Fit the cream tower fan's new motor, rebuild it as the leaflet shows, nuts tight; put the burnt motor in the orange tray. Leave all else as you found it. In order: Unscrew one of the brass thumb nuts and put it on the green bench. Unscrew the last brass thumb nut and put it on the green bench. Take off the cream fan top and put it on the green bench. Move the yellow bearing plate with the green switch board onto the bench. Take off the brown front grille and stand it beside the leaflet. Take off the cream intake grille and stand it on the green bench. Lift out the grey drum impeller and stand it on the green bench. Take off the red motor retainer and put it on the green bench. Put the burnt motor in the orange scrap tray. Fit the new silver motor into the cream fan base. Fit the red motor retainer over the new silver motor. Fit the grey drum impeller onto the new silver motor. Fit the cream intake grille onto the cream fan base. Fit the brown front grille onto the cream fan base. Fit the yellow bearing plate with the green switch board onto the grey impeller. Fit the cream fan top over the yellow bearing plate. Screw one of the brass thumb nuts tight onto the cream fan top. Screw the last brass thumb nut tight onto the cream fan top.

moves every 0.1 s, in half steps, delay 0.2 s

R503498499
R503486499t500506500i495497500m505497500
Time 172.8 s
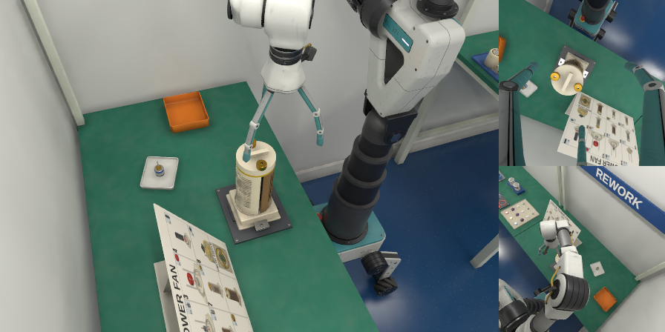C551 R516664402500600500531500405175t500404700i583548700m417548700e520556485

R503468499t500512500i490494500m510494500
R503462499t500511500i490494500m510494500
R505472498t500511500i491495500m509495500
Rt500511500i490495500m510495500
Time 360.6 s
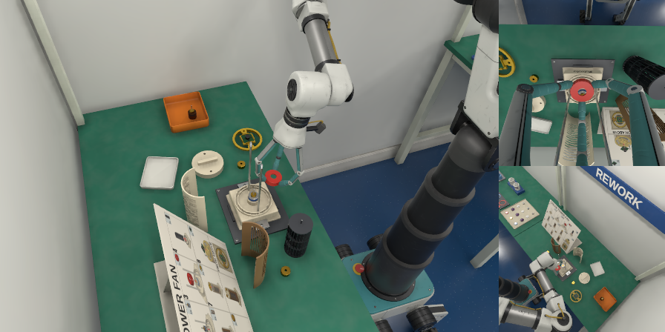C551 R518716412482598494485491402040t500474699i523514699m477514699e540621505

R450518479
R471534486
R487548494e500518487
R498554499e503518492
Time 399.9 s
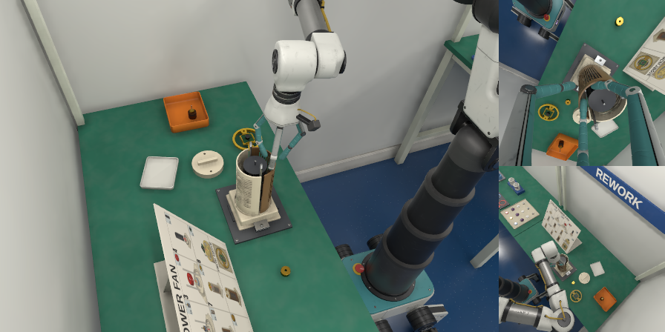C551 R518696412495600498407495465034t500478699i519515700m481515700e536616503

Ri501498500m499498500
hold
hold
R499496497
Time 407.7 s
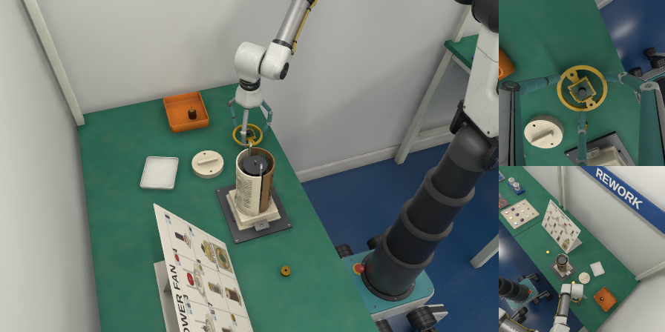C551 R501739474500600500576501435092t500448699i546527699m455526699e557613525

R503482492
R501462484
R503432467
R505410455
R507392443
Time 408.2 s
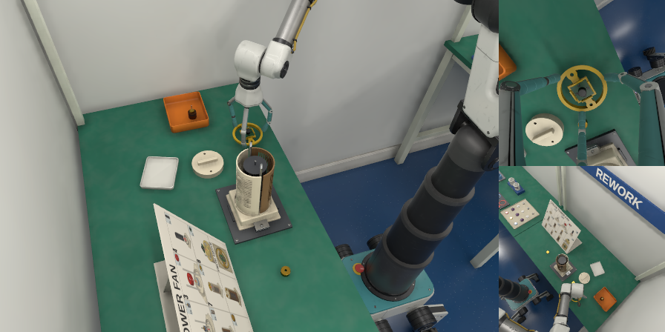C551 R501737473500600500576501436092t500448699i546527699m455526699e557612526

R509386437
R509384431
R512384428
R511384425e482474492
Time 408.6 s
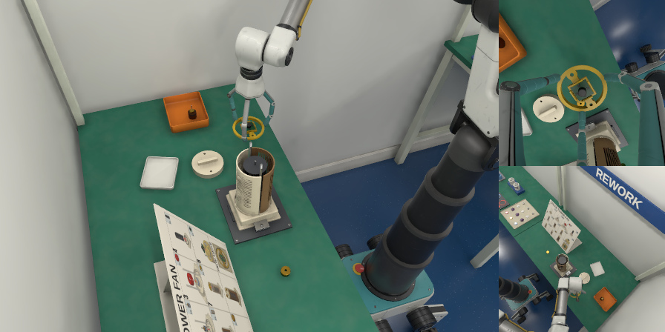C551 R502721465499600500576501435092t500448699i546527699m455526699e557608527

R511384425e477470488
R511386425
R511388425499500497500
R511392419
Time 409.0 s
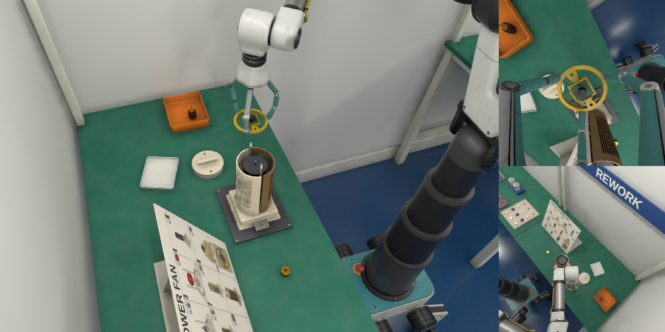C551 R503702453499600500576501435092t500448699i546527699m455526699e554604525

R510400410m514490499
R511420396
R510440385
R508468374
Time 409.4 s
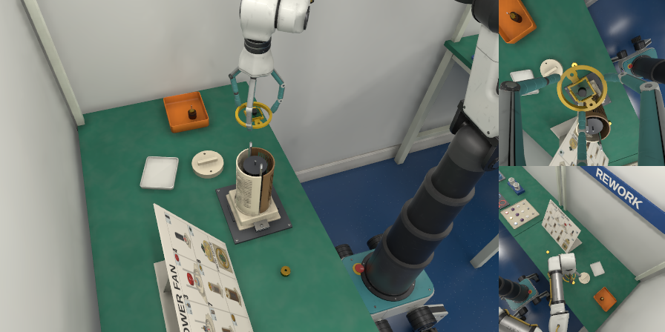C551 R504684440499600499576500435092t500448699i546527699m455526699e548601520

R506488373e430508408
R506504386e441508414
R505512406
R505520438
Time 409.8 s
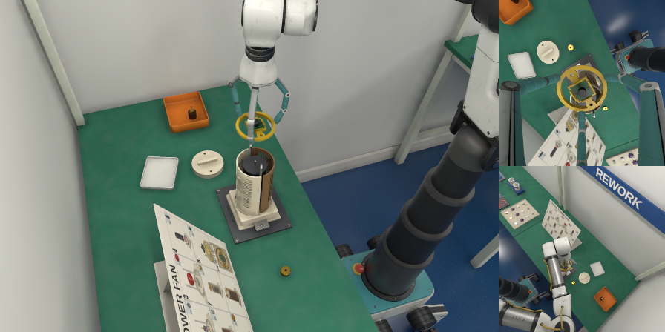C551 R505677420500600500576500435092t500448699i546527699m455526699e536601506

R504528465
R503522486
hold
R503502499499498502500
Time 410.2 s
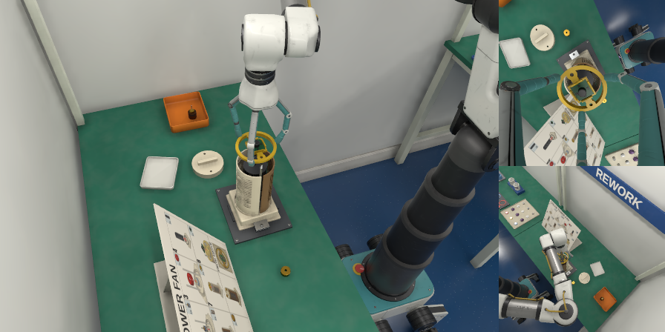C551 R506680408500600500576500435092t500448699i546527699m455526699e529603496

hold
hold
hold
R504498499
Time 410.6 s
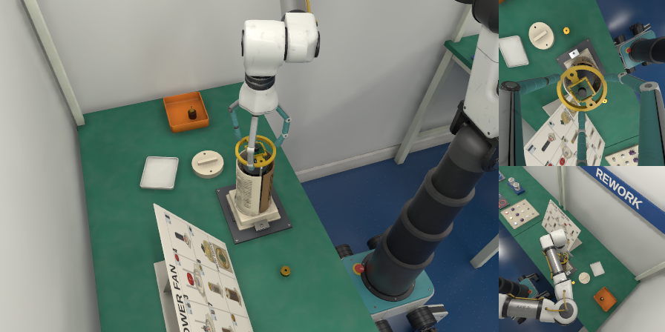C551 R506682407500600500577500436092t500448699i546527699m455526699e529604496

R506500500i486489499
R506502502
R506506502
R504508499
R503510499
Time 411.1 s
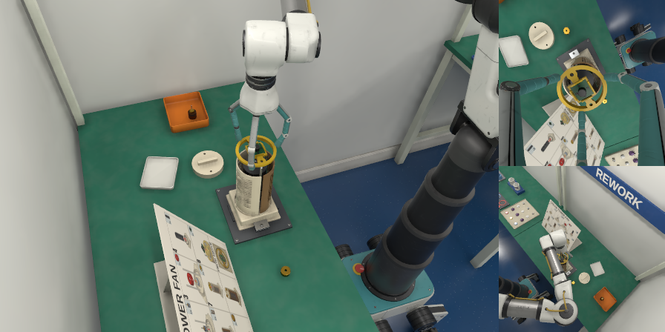C551 R506683407500600500577500436092t500448699i547526699m455526700e529604496

R503512497
R503512499
R503512499
R503510499
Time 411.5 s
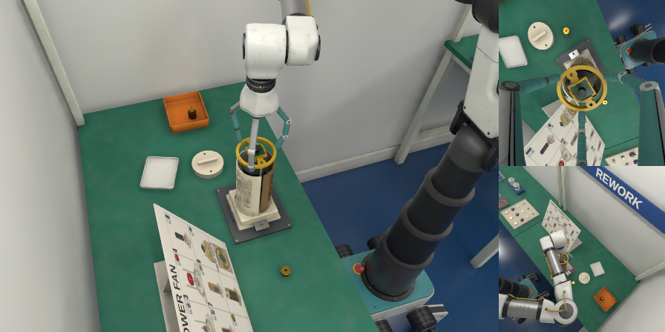C551 R506685408500600500577500436092t500448699i547526699m455526700e530605496

R503510499i485491499
R503510499
R503510499
R503510497
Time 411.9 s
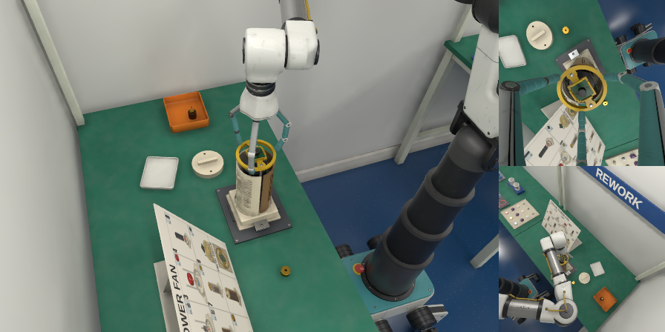C551 R506687408500600500577500436092t500448699i547526699m455526700e530606496

R503510497
R503512499
R503512499
R503510499
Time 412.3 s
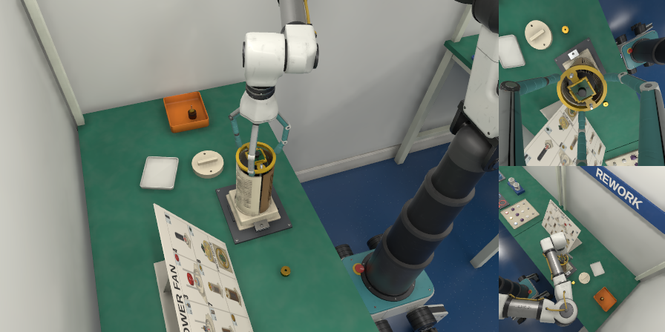C551 R506689407500600500577500436092t500448699i546526699m455526700e530608496

R503510499
R503510499
R504508499
hold
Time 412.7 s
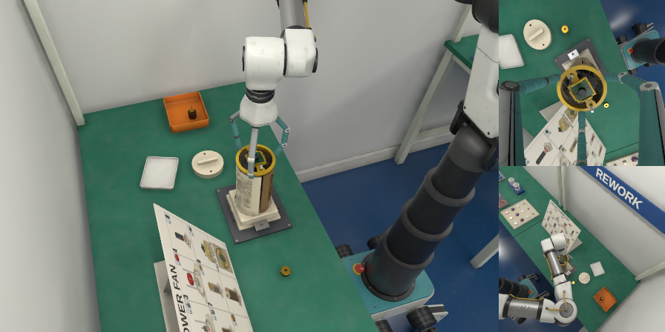C551 R506692408500600500577500436092t500448699i546526699m455526700e530609496

hold
hold
Rt500509500i489493499m511493499
Rt500503500i496498500m504498500
Rt500499500i501500500m499500500
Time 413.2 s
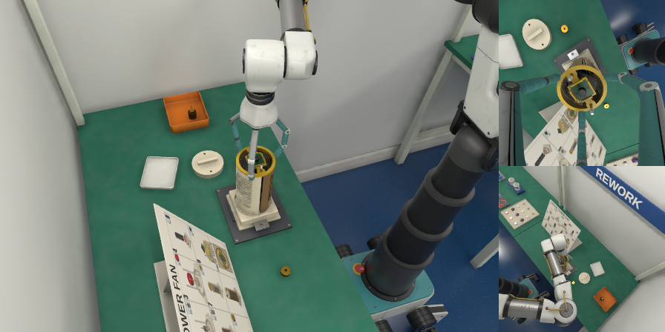C551 R506692408500600500577500436094t500447699i547527699m454527700e530609496

Rt500499500i501501500m499501500
Rt500498500i502501500m499501500
Rt500498500i502501500m498501500
Rt500495500i505502500m495503500
Rt500492500i507504500m492504500
Ri505503500
Rm497502500
R503496497
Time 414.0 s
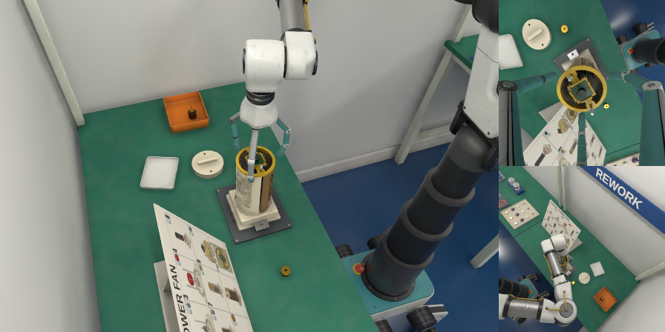C551 R506693408500600500577500436111t500438699i554531699m447531700e530609496

R503478497
R501458498
R497438501
R492432506
R474448521
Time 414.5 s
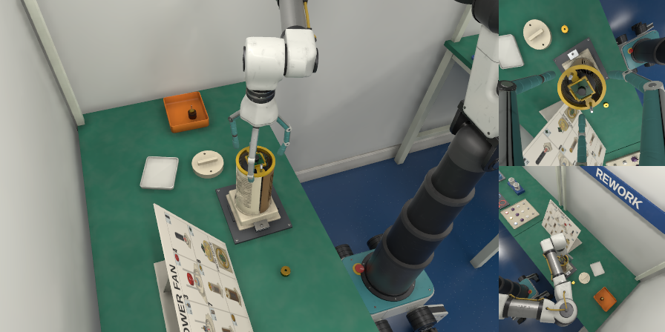C551 R506689408500600500577500436113t500437699i555531699m445532700e530607496

R453472539
R432496557e515488529
R422512566e517494529
R428526562e515500524
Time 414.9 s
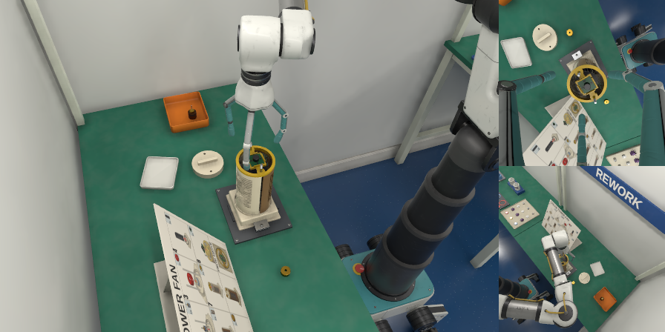C551 R501681412500600500577500436113t500437699i555531699m445532700e531604499

R442544556e514512520
R451570555e515522518
R456592559e516530516
R456608561
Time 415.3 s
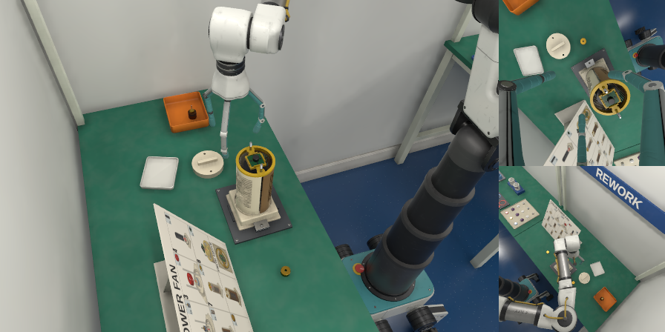C551 R490685421500600500577500436113t500437699i555531699m445532700e533604502

R458616561
R458618561
R459620562
R460616560
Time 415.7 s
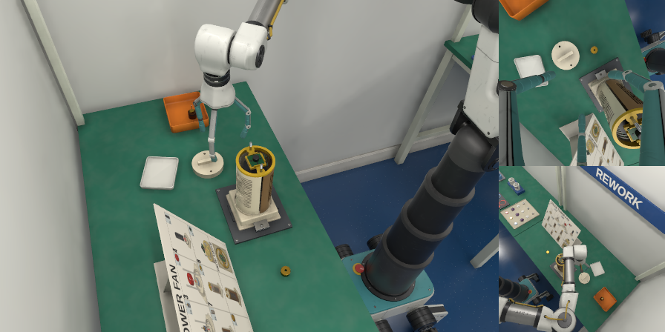C551 R482702431501600500577499436113t500437699i555531699m445532700e535609503

R461610556
R469588546501502503500e498532482
R477566535
R489536519
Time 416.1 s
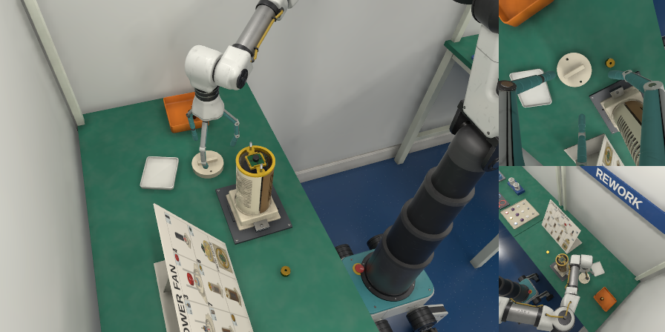C551 R474723441501600500577499436113t500437699i555531699m445532700e536617502

hold
hold
hold
hold
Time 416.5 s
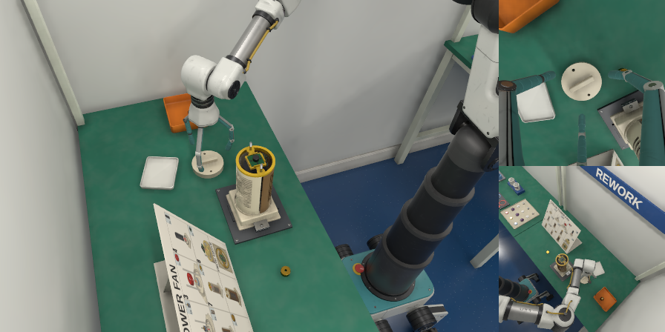C551 R471732446500600500576500435113t500437699i555531699m445532700e536620500

hold
R503496499
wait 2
R503510499
R503526499500498500500
R503544497
R503554499
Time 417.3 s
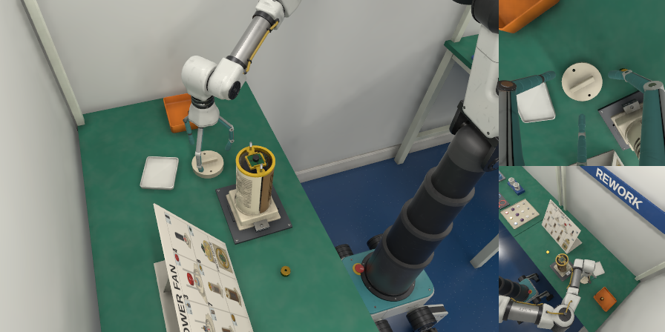C551 R471733446500600500577500436113t500437699i555531699m445532700e535621499

R504552499
R503542499
R503526499
R503510499
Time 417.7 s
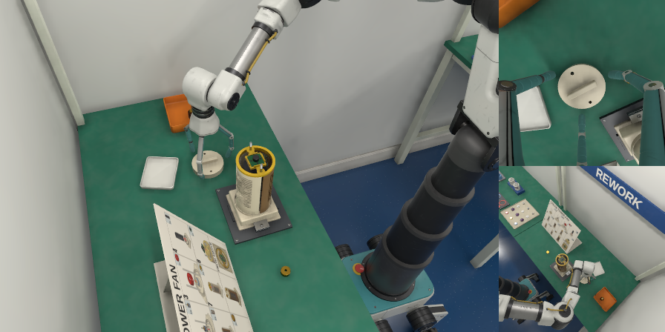C551 R471741446500600500577500436113t500437699i555531699m445532700e535624497

hold
hold
hold
Rt500506500i495498500m504498500
hold
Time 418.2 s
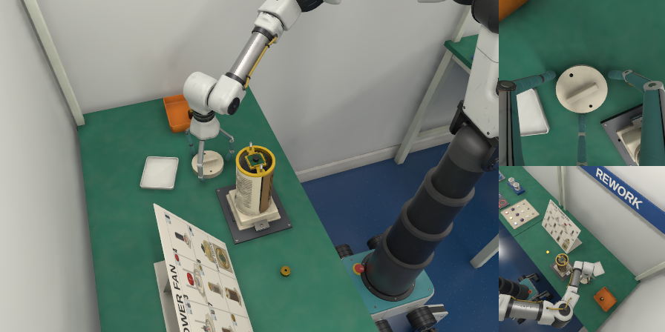C551 R471744446500600500577500436113t500437699i555531699m445532700e535626495

Rt500506500i495497500m504498500
Rt500506500i496497500m504497500
Rt500506500i496497500m504497500
Rt500506500i496497500m504497500
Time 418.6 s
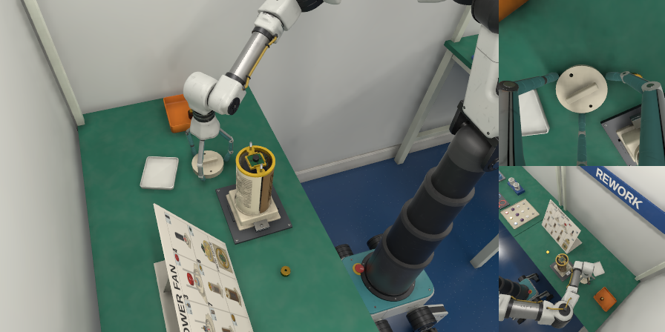C551 R471744446500600500577500436102t500444699i550529699m449530700e535626495

Rt500499500i499500500m504498500
Rt500501500m501500500
Rt500507500i492495500m507496500
Rt500513499i485491499m514492499
Rt500516499i480488498m520489498
hold
R503490499i481489498
R503480499t500514499m519488498
R503470499
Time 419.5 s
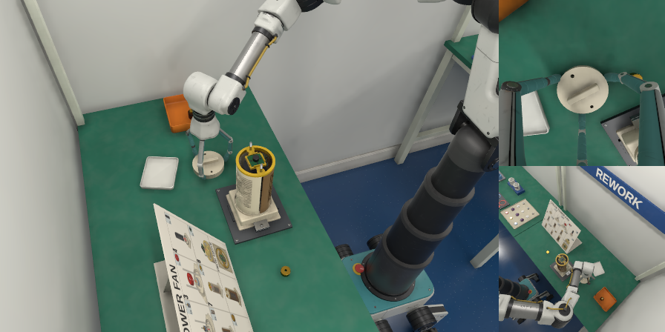C551 R471744446500600500577500436092t500450699i546527699m454527700e535626496

R503466499
R503470499
hold
R503488499
